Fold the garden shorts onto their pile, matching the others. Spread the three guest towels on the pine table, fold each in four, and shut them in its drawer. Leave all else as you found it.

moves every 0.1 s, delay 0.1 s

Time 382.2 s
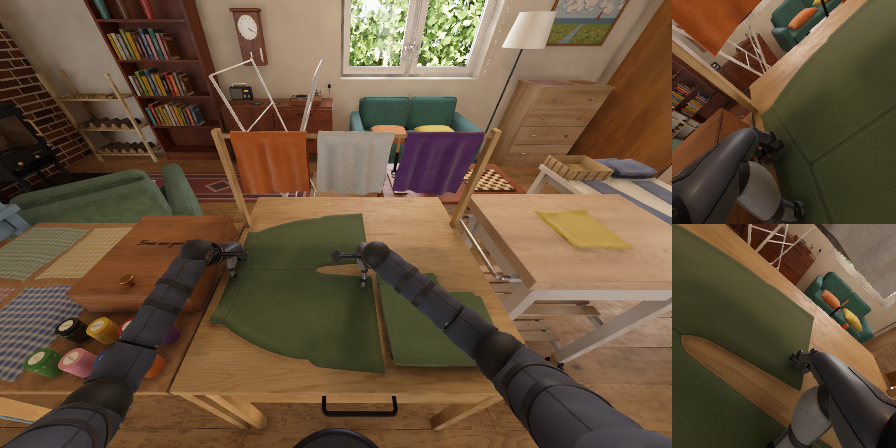C541 R525656369500600501502499600096t515476618i521615620m504618620r487614618l472605602e579614284 L419654370500600502498502400060t515493624i521419625m504417625r488418622l472421609e403617267 E500541

R501504499t500506502i500482505m500484505r500487503 Lt500488500i500505500m500511500r500507500l500504500
R501505499t500508504i500484504m500484504r500488502l500496502 Lt500488500i500505500m500505500r500505500l500504500
R501505499t500509504i500491502m500487502r500488501 Lt500499500i500501500r500506500l500506500
R501505499t500510505i500491501r500489500l500497501 Lt501486499i500509499m500504499r500507500l500506500
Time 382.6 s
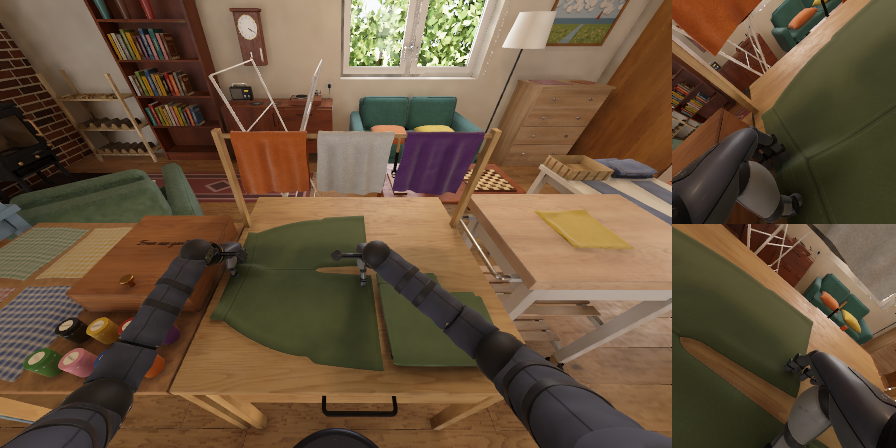C541 R524655369500600502501498600096t515483621i521600625m504605624r488598622l472597606e579614284 L419654370500600502498502400045t515485624i521426625m504425626r488427622l472426609e403617267 E500541

R501505499t500513503m500490501r500496500l500495502 Lt502473494i499516497m500509498r500506500l500505500
R501504499t500511502i500493500m500486501r500496500 Lt503462489i499521495m500512497r500504500
R501504499t500513501i500493500 Li499517495m500512497r500506500l500505500
R501504499t500509501m500493501l500499501 Lt501491497i500509498m500508499r500508500l500507500
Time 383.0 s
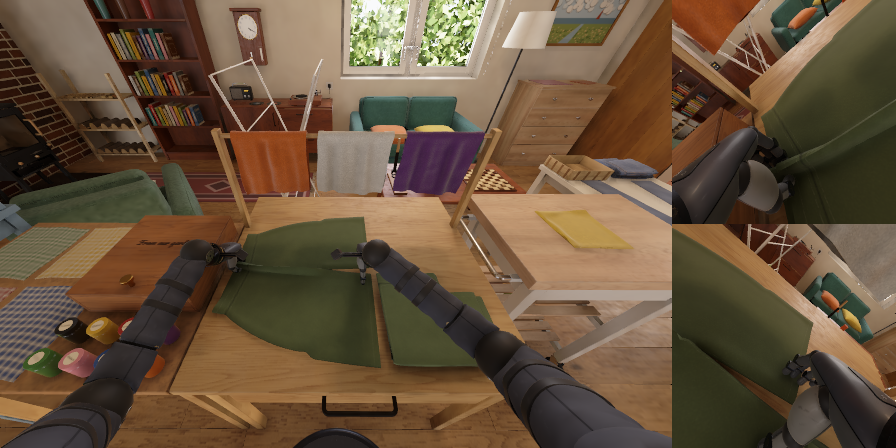C542 R525654368500600501502499600084t515495624i521592625m504595625r488591622l472592608e580614284 L419654370500600502498502400004t517458618i520441623m504436623r488434622l472431609e404617267 E500541

R501503499t500508501m500494501 Lt500503502i500505500m500504501r500508500l500508500
Rt500509501i500495500m500497500r500497500l500496501 Lt499506503i501504500r500506500l500507500
Rt500522500i500489500m500494500r500495500l500495501 Lt499506503i500503500m500502501r500505500l500505500
Rt501533498i500483500m500490500l500496501 Lt499505503i500502501r500504500l500504500
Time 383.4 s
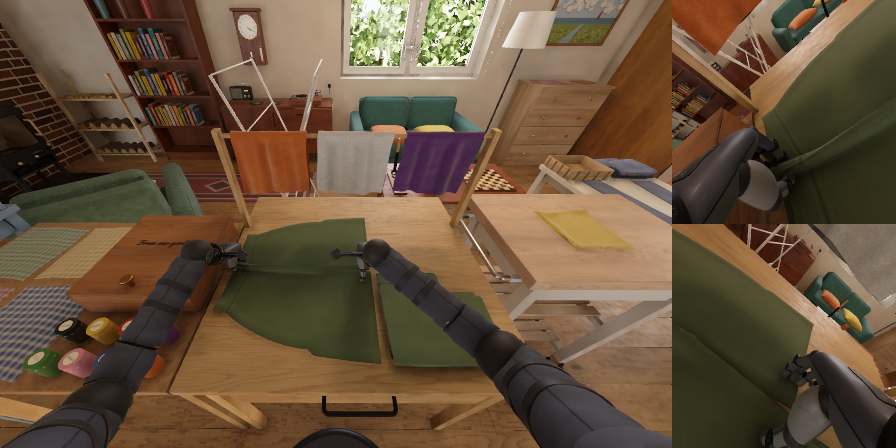C542 R525654368500600501502499600071t515503625i521586625m504592625r488587622l472588609e580614284 L419654370500600502498502400008t516464621i521443624m504440624r488442622l472440609e404617267 E500541

Ri500485500m500490500r500495500l500496500 Lt499504502i500501501l501503500
Rt501517498i500489499m500490500r500491500l500491500 Lt500503502m500502501r500503500l501503500
Rt500505499i500491499m500490500r500486500l500486500 Ll500503500
Rt500498500m500491500r500487500l500488500 Lt500502500m500502500r500503500
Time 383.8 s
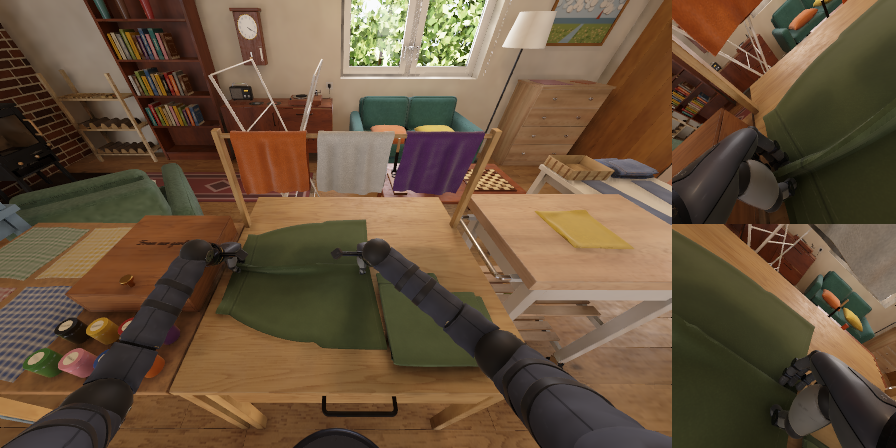C542 R525654368500600500502500600032t516530623i521573625m504581625r488580622l472581609e579614284 L419654370500600502498502400010t516467623i521444624m504441625r488446622l473444609e403617267 E500541

R501503499t499496500r500491500l500491500 Li500501501m500502500l500502500
Rt499496501r500494500l500495500 Lr500502500l500502500
Rt499496501i500499501m500498501l500497500 L500503499t499502501
Rt499496501i500500501
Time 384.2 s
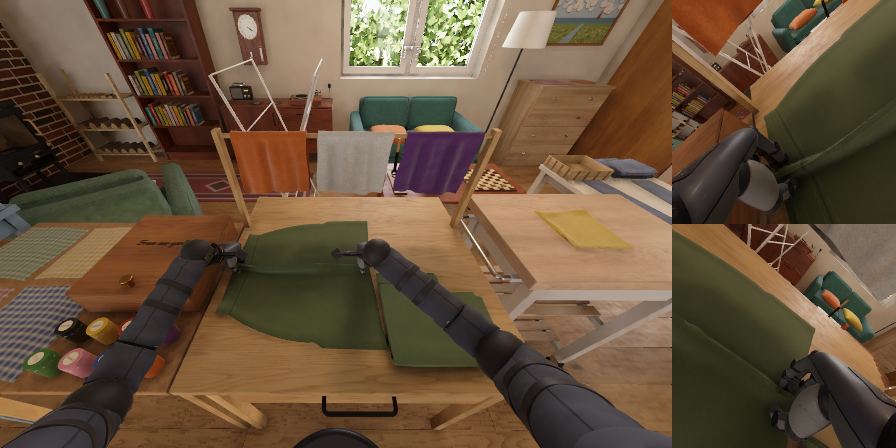C542 R525654368500600501502499600030t516526623i521568625m504574625r488567622l472569609e580614284 L419654370500600502498502400010t515469624i521445625m504442625r488449622l472447609e403617267 E500541

Rm500498501r500498500l501498500 Lm500501500
Ri500499500m500497500r500498500l500497500 Lm500502500r500501500l500501500
Li500501500
Rr500498500 Lt500500501r500502500
Rt500501500i500498500m500497500 Lt500497499i500503499m500502499
R500503499500500500500t501512497i500493498m500495499 Lt501486496i500509497m500505498l501501500
Rt502525493i500486496m500491498 L500503499t503474490i499515494m500509497r500501500l501502500
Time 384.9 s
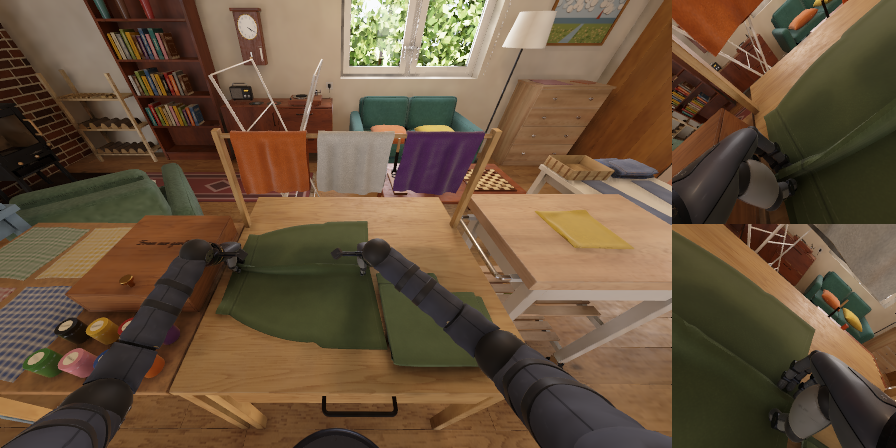C542 R525654368500600501502499600027t515526623i521565625m504571625r488564622l472566609e580614284 L419654370500600502498502400005t515466624i521446625m504445625r488450622l472448609e403617267 E500541

Rt503533488i499482494m500489497r500499500l501499500 Lt504467484i499519491m500510496
Ri499485495m500491498r500498500l501497500 Lt504468484i499519491r500501500
Rt502518491i499487496m500493498r500496500l500496500 Lt504468484i499520491m501509496r500502500l500501500
Rt502519491i500486495m501494499r500495500l500495500 Lt505467484l500501500
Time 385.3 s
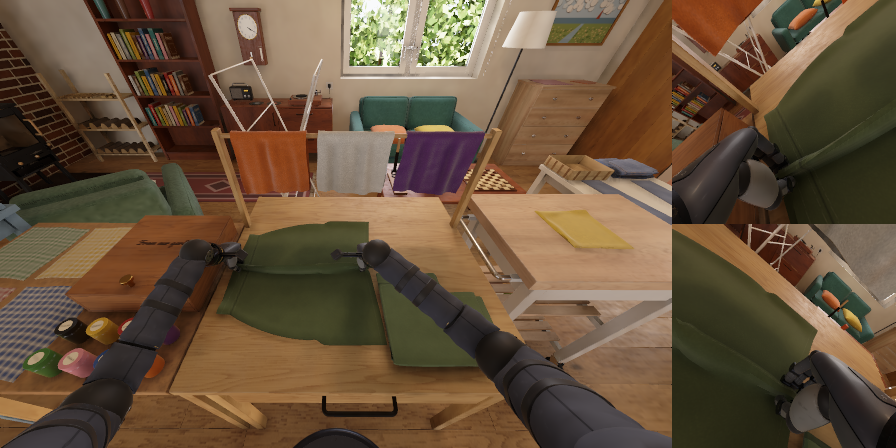C542 R524654368500600501501499600002t516543620i520558623m504561623r488563622l473564609e580614284 L419654370500600502498502400001t514464623i519447625m503448624r488451622l473450609e403617267 E500541

Ri500485495m501495499r500495500l500496500 Li500521491m501509496
Rt503520490i500484494m500495499r500496500l500496500 Li498521491m501510496
Rt503521490i499483494m500495499r500497500l500497500 Lt504466483i497522490
Rt503522489i499482494m500495499r500497500l500497500 Lt504465483m502510495
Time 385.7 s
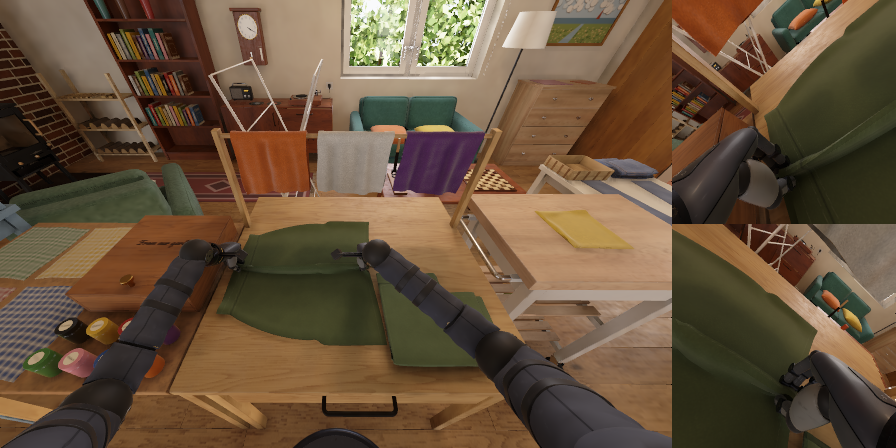C542 R524654368500600501502499600000t517543620i521557624m504557622r488557622l472559609e580614284 L419654370500600502498502400001t515464624i520448626m504449625r488453622l473451609e403617267 E500541

Li498523490m501510495
Rt503524488i498481493m500495499r500497500l500497500
Ri496481492m500494498 Lt504464482
Rt503525487r500498500l500497500 Lt504463482i497522489m501511495
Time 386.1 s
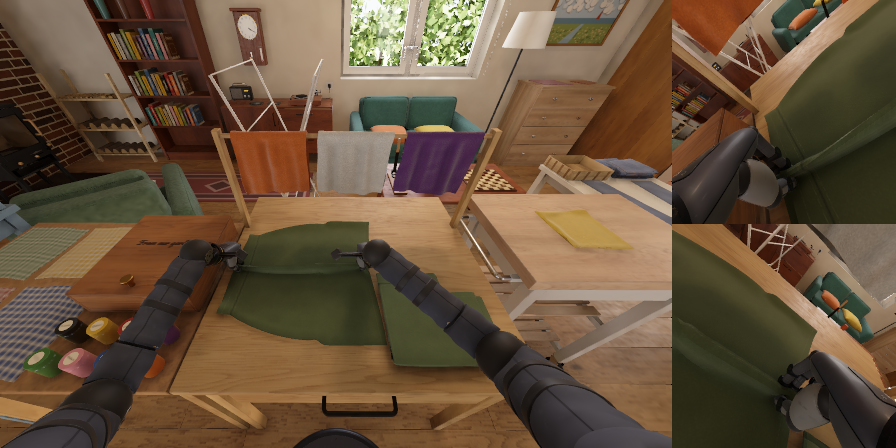C542 R524654368500600501501499600000t515543621i520557625m504555623r488553622l472555610e580614284 L419654370500600502498502400001t515465624i522449626m503449625r488453622l473451609e403617267 E500541

Ri500479492m500494498r500498500
hold
Rt505526487 Li497523489
Rt505527486i500479491m501493497r500498499l500498500 Lm501511494
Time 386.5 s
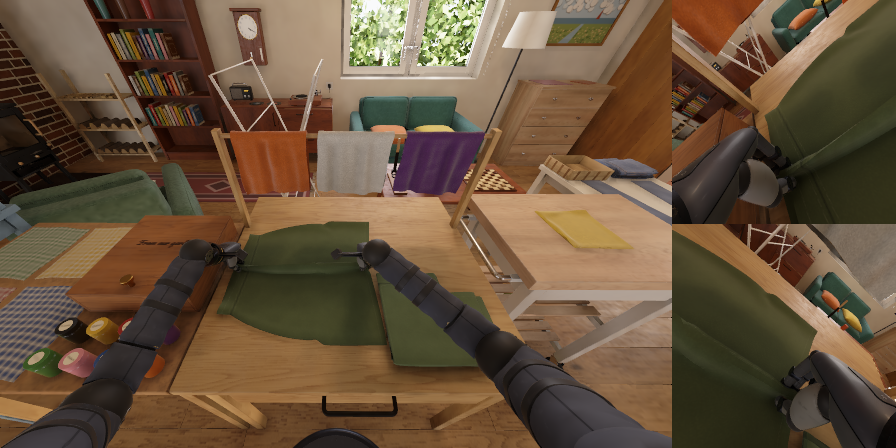C541 R525654368500600501502499600000t515543621i520556626m504554624r488552622l472554609e580614284 L419654370500600502498502400001t515464624i522448626m504449626r488453622l473451609e403617267 E500541

Ri499478490 Lt504463481
R500503500t504528486m501493497r500498500 L500503500
R500500500 L500500500t505462481
R500497500 L500496500
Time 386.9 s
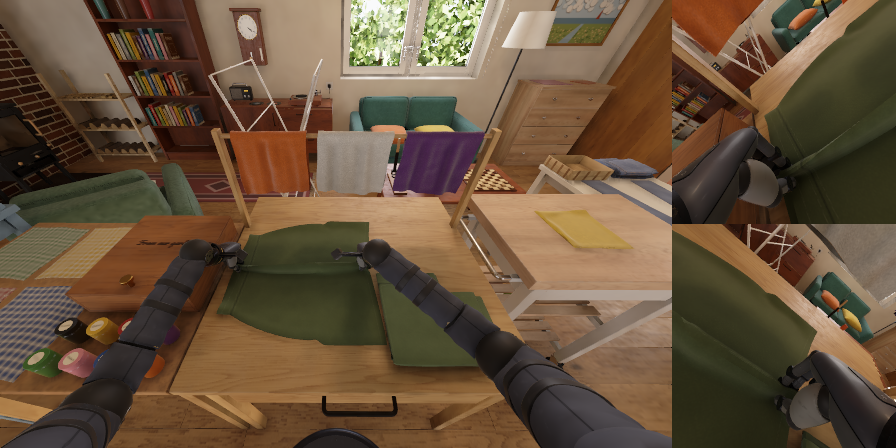C542 R525654368500600501502499600000t516544622i524555626m504555624r488550622l472552610e580614284 L419654370500600502498502400000t515464624i521448626m502450625r488453622l473451609e403616267 E500541

R500491501m500492496r500499500l501499500 L500490501
R500486501i495477490 L500484500i497524488m503511494
R500484500t504527485 L500482500499500500500
R500484499r500499500l500499500 L501483500
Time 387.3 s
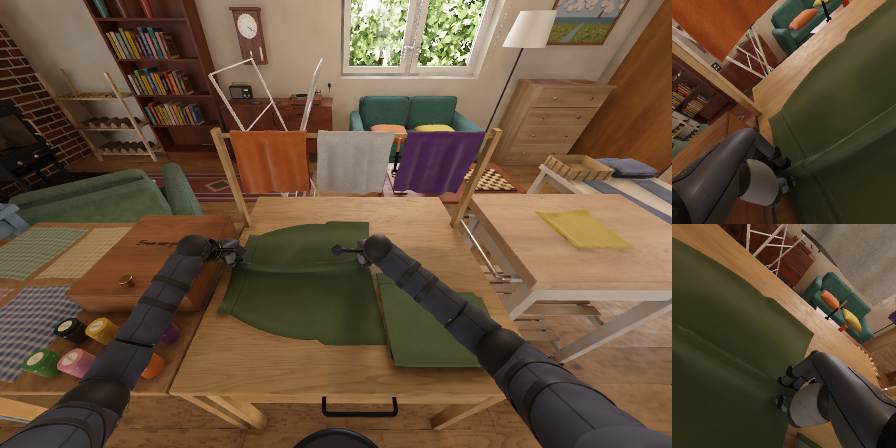C542 R525648368500600501502499600000t515545622i523555626m503554624r488549622l473551610e580612285 L419648369500600501498501400000t516464624i522448626m502450625r488453622l473451609e402615268 E500541

R500484500m501491497 L501483500
R500484500 L500483500
R500484500i496476489 L500483500
R500485500t504528485r500499500l500499500 L500483500499500500500
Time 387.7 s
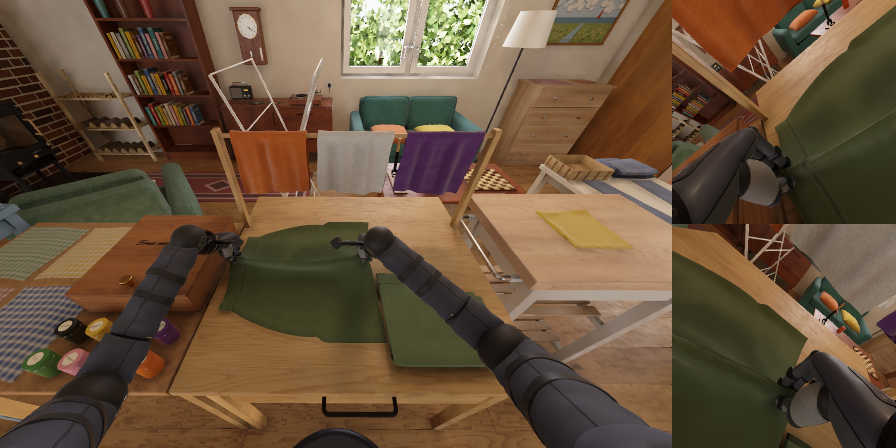C542 R525642368500600501502499600000t515544622i523555626m503553625r488548622l472550610e581611287 L419640369500600501498501400000t516464624i522447626m502450625r488453622l473451609e401613269 E500541

R500487500499500500500e502493506 L500487500
R500491500i497476489 L500491500
R501495500t505529484m501491496 L500495500
Ri497475489
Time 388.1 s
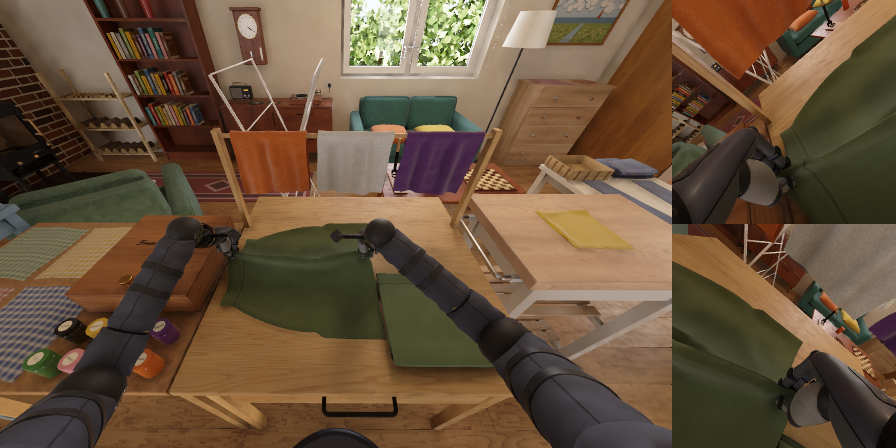C542 R524638368500600500501500600000t514545622i522555627m503553625r488547622l472549610e581609288 L419636369500600500498500400000t516464624i522447626m502450625r488453622l473451609e401612271 E500541

hold
R500500500
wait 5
R500499500 L500499500
R500495500 L500495500
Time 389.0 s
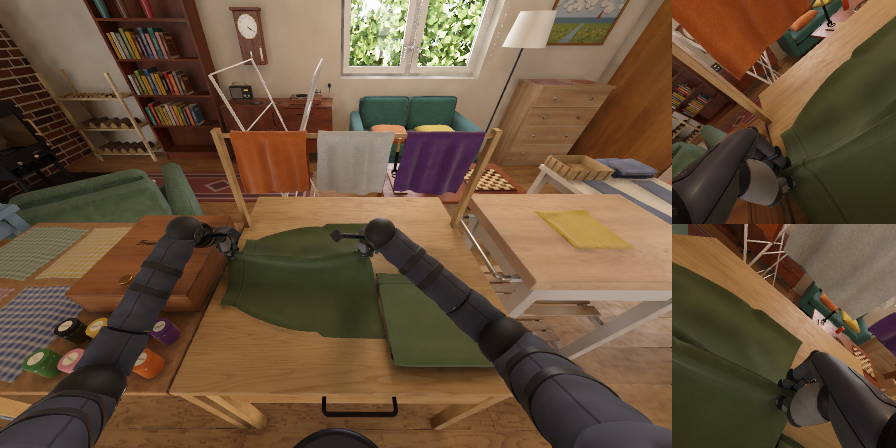C542 R524637368500600500502500600000t514544622i522555627m503553625r488547622l472549610e581609289 L419636369500600500498500400000t516464624i522447626m502450625r488453622l473451609e401612271 E500541

R501489500501500500500 L500491500
R501482499 L500486499501500500500
R501477499501500500500 L500482499502500500500
R501475499501500500500 L500480500
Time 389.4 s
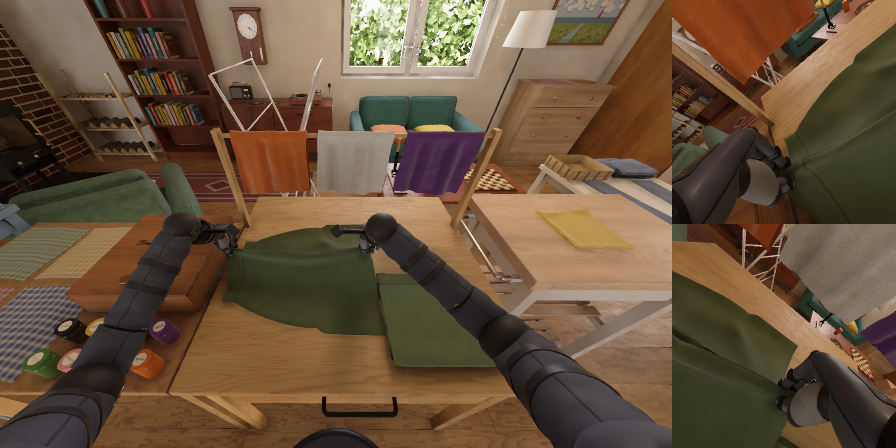C542 R525630368500600501502499600000t514544622i522555627m503553625r488547622l472549610e581607290 L419631369500600501498501400000t516464624i522447626m502450625r488453622l473451609e400611272 E500541

R501475500501500500500 L500481500501500500500
R501475500502500499500 L500481500501500500500
R501475500 L500481500501500500500
R501475499501500500500 L500481500501500500500
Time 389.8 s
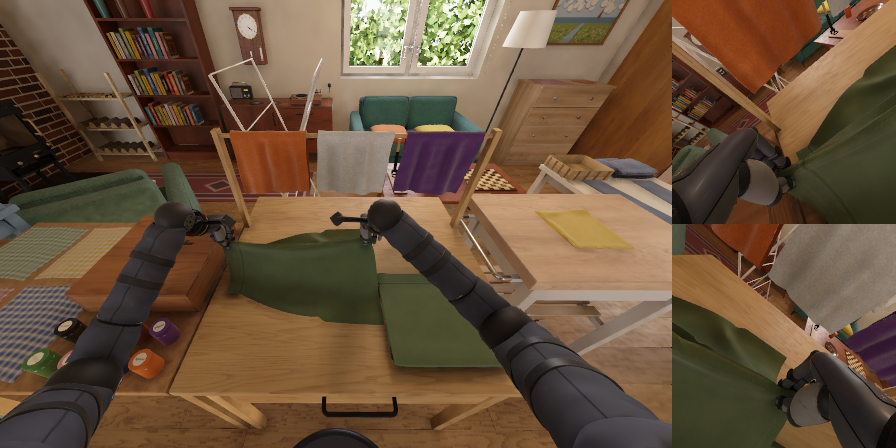C542 R525620368501600503502497600000t514544622i522555627m503553625r488547622l472549610e581604293 L420622369500600503498503400000t516464624i522447626m502450625r488453622l473451609e399608274 E500541

R501475499 L500482500501500500500
R501475499501500500500 L500482500501500500500
R501474500 L500481500501500500500
R501474500502501500500 L500481501502500500500
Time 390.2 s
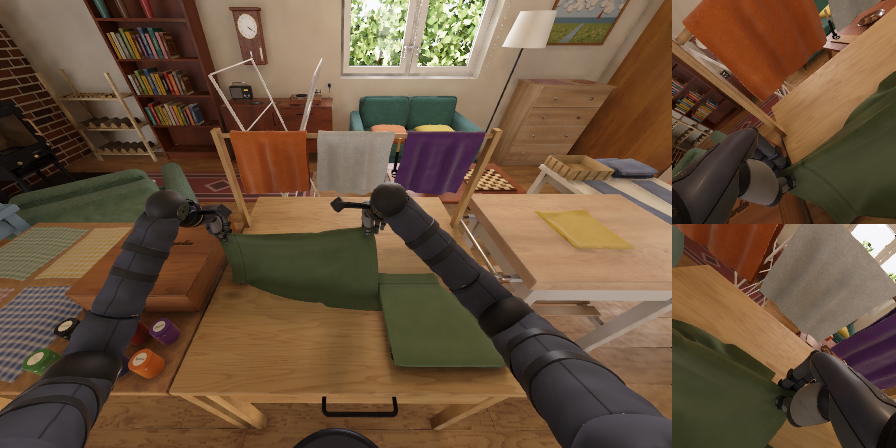C542 R525609368500600505502495600000t514544622i522555627m503553625r488547622l472549610e581599296 L420615370500600505498505400000t516463624i522447626m502450625r488453622l473451609e398606276 E500541

R501472501e500486510 L501480502502501500500
R501470502501501500500 L501478504502502500500
R502469503502502500500 L502477506501502500500
R502470503502502500500 L502479507501502500500
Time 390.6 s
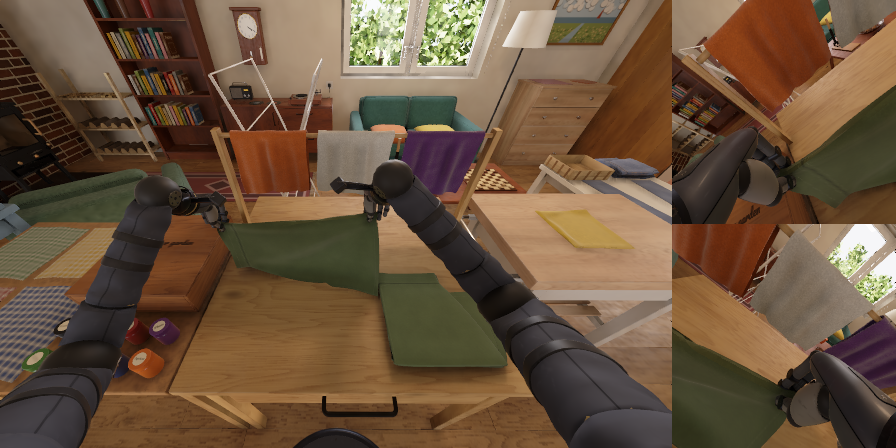C542 R526596369501600508504492600000t515544622i522555627m503553625r488547622l472549610e580593301 L420605372500600507496507400000t516463624i522447626m502451625r488453622l473451609e398602280 E500541

R502473503502502500500 L503482508502502500500
R502480503 L503486508502502500500
R503487504502502500500 L504490509502502500500
R504493505502502500500 L504495510502502500500m503510495
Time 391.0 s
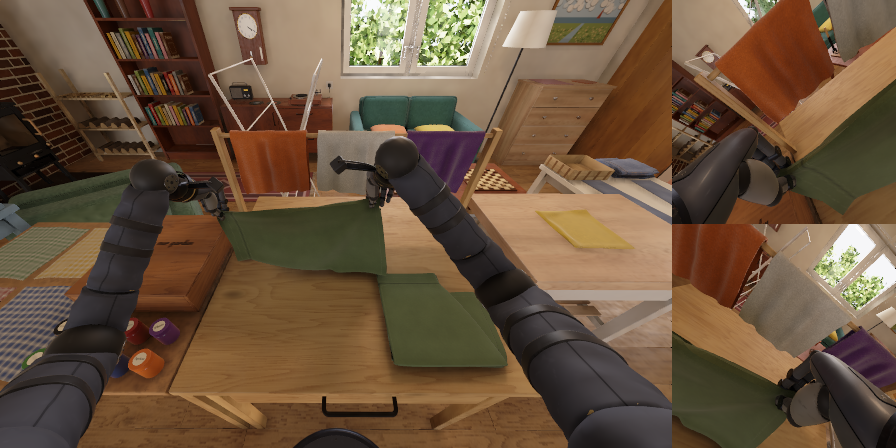C542 R527587370501599510507490599000t515544622i522555627m503553625r488547622l472549610e579588304 L422599376501599510493510401000t516463624i522447627m502451625r488453622l473451609e400599285 E500541

R505498505502502500500 L505499511503502500500
R506499506503503499500 L507500512503502499500
R507500507503503499500 L508500513503503499500
R509499508503503500500 L509499514503503500500
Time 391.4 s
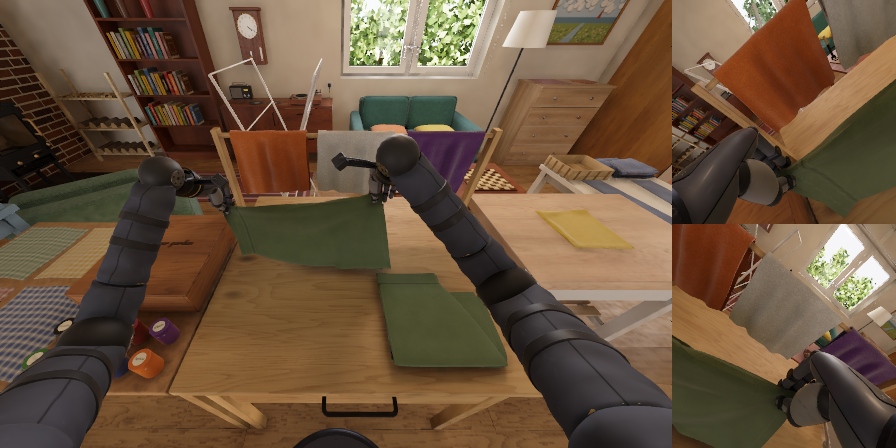C542 R529586373502599514510486598000t515544622i522555627m503553625r488547622l472549610e579588304 L424599381502599514490514402000t517463624i522447627m502452625r488453622l473451609e402599287 E500541

R511499508503503500500 L511499516503503500500
R512500509503503500500 L512499518503503500500
R512500510503502500500 L513499519503502500500
R513499511503502499500 L515499520503502500500
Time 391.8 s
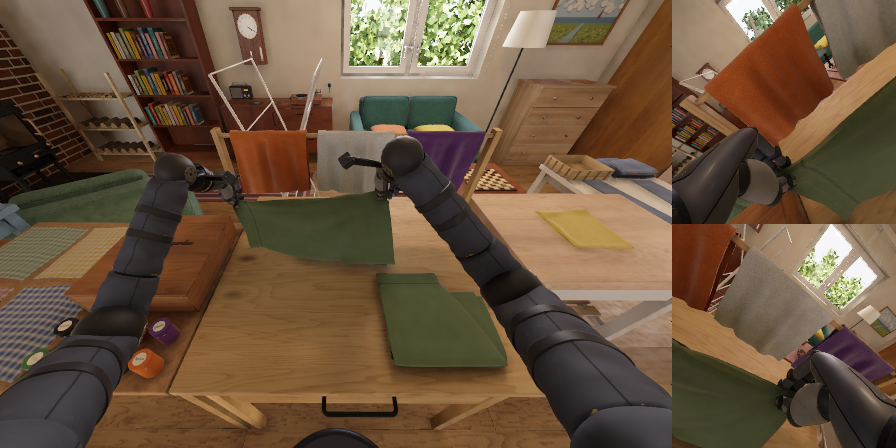C542 R534586378503598518514482597000t515544622i522555627m503553625r488547622l472549610e581588303 L430599389503598518486518403000t517463624i522447627m502452625r488453622l473451609e407597292 E500541

R515499511503503499500 L516500521503503500500
R516499512503503500500 L516499522503503499500
R517500513503503500500 L517499523503503499500
R517500514503503500500 L519499524503502500500
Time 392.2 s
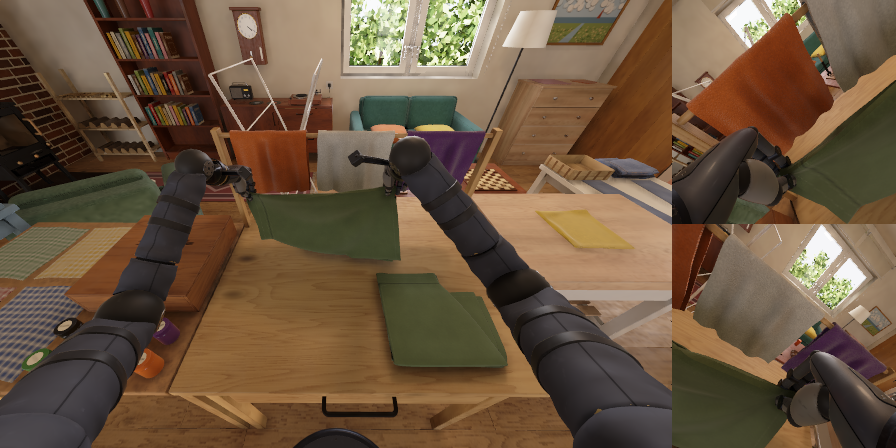C542 R541586384505597522518478596000t515544622i522555627m503553625r488547622l472549610e584588302 L437599399505598522481522404000t517462624i522446627m502452625r488453622l473451609e414594297 E500541

R517500513503503499500 L519499525503502500500m503510495
R515499511 L516499521503502500500
R511499508502501500500 L511499514502502500500
R505498503 L505499507
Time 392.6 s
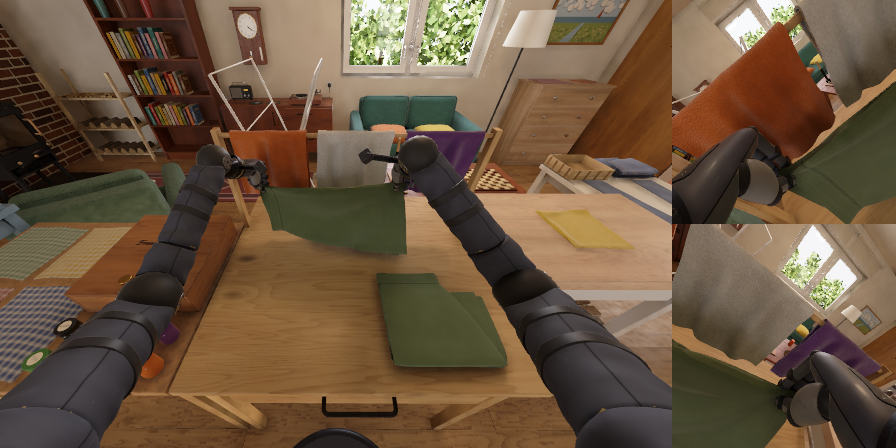C542 R547586389506597525521474594000t515544622i522555627m503553625r488547622l472549610e586587301 L444599408506597524478525406000t517462624i522446627m502453625r488453622l473451609e420590303 E500541

R501499500 L501499501501500500500
L499500499
hold
hold
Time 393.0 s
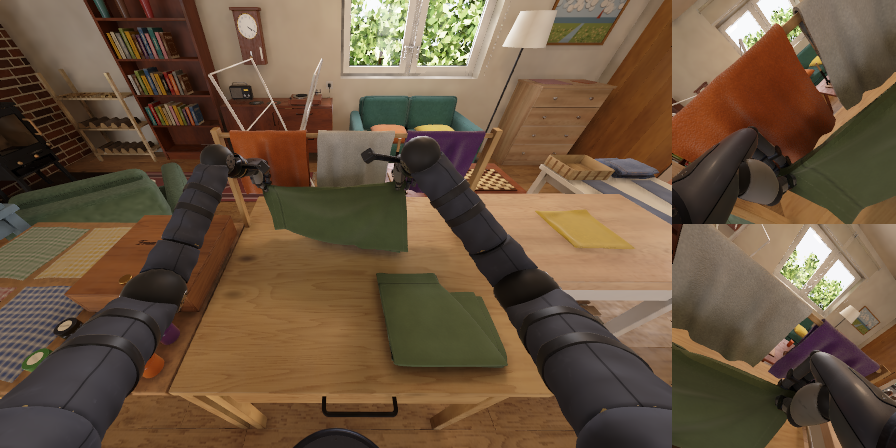C542 R548586389506597525521474594000t515544622i522555627m503553625r488547622l472549610e586587301 L445599409506597525478526406000t517462624i522446627m502453625r488453622l473451609e421590303 E500541

hold
hold
hold
hold
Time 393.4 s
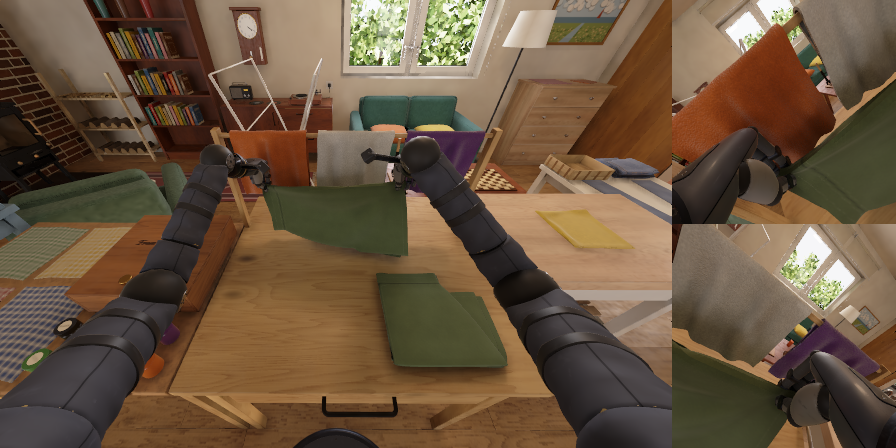C542 R548586389506597525521474594000t515544622i522555627m503553625r488547622l472549610e586587301 L445599409506597525478526406000t517462624i522446627m502453625r488453622l473451609e421590303 E500541

hold
hold
hold
hold
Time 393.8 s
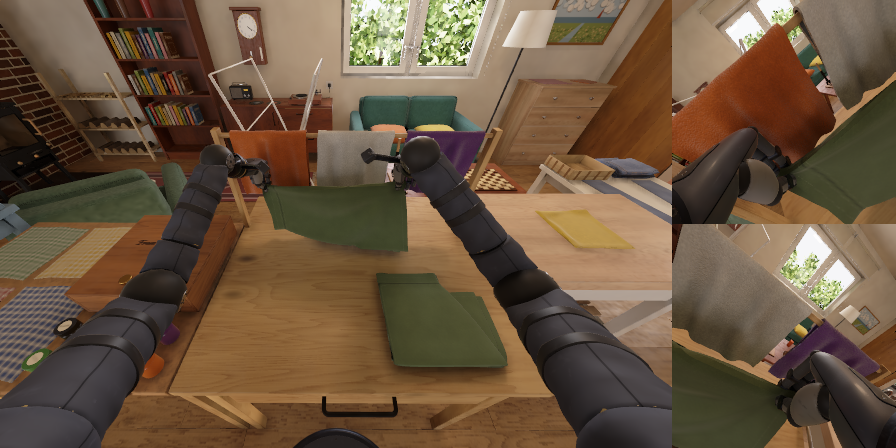C542 R548586389506597525521474594000t515544622i522555627m503553625r488547622l472549610e586587301 L445599409506597525478526406000t517462624i522446627m502453625r488453622l473451609e421590303 E500541

hold
hold
hold
hold
